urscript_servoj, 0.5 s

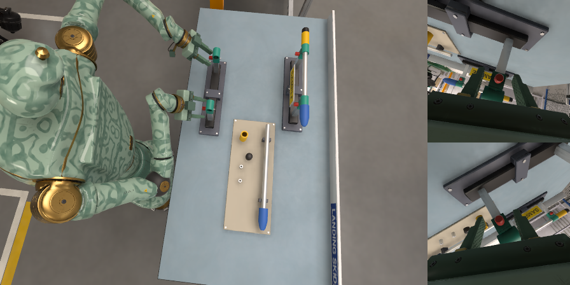R joints 49 -7 -71 102 44 -124 135, 439 126 997, 68 16 -71, 14 93 35, 55. L joints 82 87 -100 124 46 -36 70, 475 364 996, 73 -18 -66, 15 98 -11, 53. Torso joints 369. Base. Camera 470 -287 1933, 1 27 -96, 100 -4 0
servoj([0.8615, -0.1285, -1.2396, 1.7744, 0.7641, -2.1621, 2.3489]) # right
rq_move(128) # right
servoj([1.4244, 1.5218, -1.7420, 2.1686, 0.7958, -0.6250, 1.2231]) # left
rq_move(132) # left
set_torso([0.369])
set_base([0.000, 0.000, 0.0000])

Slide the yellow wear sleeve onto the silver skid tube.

servoj([0.8153, -0.1504, -1.2046, 1.8521, 0.7875, -2.2920, 2.3722]) # right
rq_move(129) # right
servoj([1.4371, 1.5977, -1.7206, 2.2333, 0.8654, -0.6405, 1.1628]) # left
set_base([0.000, 0.000, 0.0006])
